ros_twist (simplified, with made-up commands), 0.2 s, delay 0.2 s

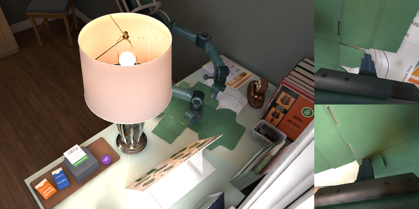R 638 -135 19, 0 -2 -100, 4 100 -2, 0. L 609 132 24, -1 2 -100, -14 99 2, 0. Base. Camera 1051 -916 1136, -43 50 -75, 72 70 5

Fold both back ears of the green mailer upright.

right_twist: {linear: {x: 0.000, y: 0.000, z: 0.000}, angular: {x: 0.00, y: 0.00, z: 0.00}}
right_gripper: {position: 0.000}
left_twist: {linear: {x: 0.007, y: -0.050, z: 0.067}, angular: {x: 0.00, y: 0.00, z: 0.00}}
left_gripper: {position: 0.000}
cmd_vel: {linear: {x: 0.000, y: 0.000}, angular: {z: 0.00}}
